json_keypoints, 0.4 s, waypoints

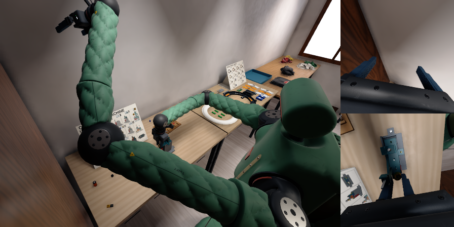R 656 -83 120, 0 0 -100, -95 32 0, 24. L 1008 76 788, 87 18 -47, 7 -97 -24, 110. Base. Camera 298 570 950, 33 -73 -60, -89 -46 6
{"right": {"points": [655.2, -83.0, 240.0, 676.3, -90.4, 120.1, 634.8, -76.4, 119.9]}, "left": {"points": [904.4, 54.7, 844.3, 1013.0, 12.9, 773.0, 1003.9, 138.8, 803.8]}, "base": [0.0, 0.0, 0.000]}

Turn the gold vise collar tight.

{"right": {"points": [649.0, -84.8, 240.3, 668.2, -73.6, 120.3, 630.3, -95.6, 120.2]}, "left": {"points": [903.9, 54.3, 844.8, 1012.5, 12.6, 773.6, 1003.4, 138.5, 804.4]}, "base": [0.0, 0.1, 0.001]}
